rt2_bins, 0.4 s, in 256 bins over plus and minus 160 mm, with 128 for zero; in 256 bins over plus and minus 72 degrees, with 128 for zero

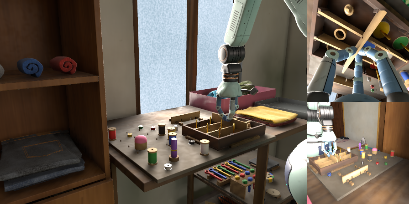R 317 -202 79, 1 -3 -100, 36 93 -3, 0, tips 0 -10 146, 6 5 145, -4 4 146. Base. Camera 1 731 366, 57 -79 -23, -81 -59 -2

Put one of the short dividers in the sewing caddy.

0 128 128 120 128 128 128 205 128 128 128 128 128 128 128 128 128 128 128 128
